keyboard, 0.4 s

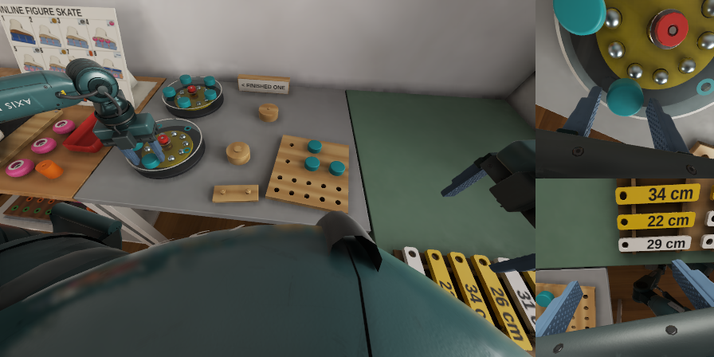R 309 282 118, -1 100 1, 7 1 -100, 106. L -317 402 355, 0 100 0, 98 0 18, 54. Base. Head 17 54. Camera 466, 0 81 58, 100 0 0

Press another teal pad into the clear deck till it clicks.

L> d9 r18 w1
